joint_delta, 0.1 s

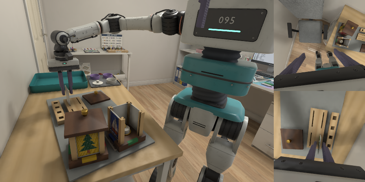R joints 65 80 -78 75 -91 76 -75, 404 -594 90, 0 0 -100, 94 -35 0, 24. L joints 132 16 -103 79 -51 98 -119, 437 60 442, 0 0 -100, 0 -100 0, 128. Torso joints 402. Base. Camera 785 76 428, -76 -50 -40, -57 82 7

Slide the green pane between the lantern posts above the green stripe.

R498500499501500497500476 B500500500
